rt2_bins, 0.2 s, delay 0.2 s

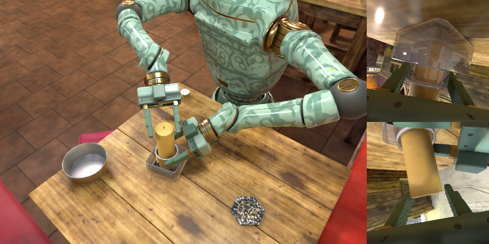R 630 226 169, 43 75 -50, -87 50 0, 60. L 625 217 63, 84 -36 -41, 40 92 0, 67. Camera 878 628 690, -42 -55 -72, -77 63 -2

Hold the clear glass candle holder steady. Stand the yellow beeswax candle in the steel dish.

0 129 128 115 128 128 128 115 128 128 128 128 128 128 122
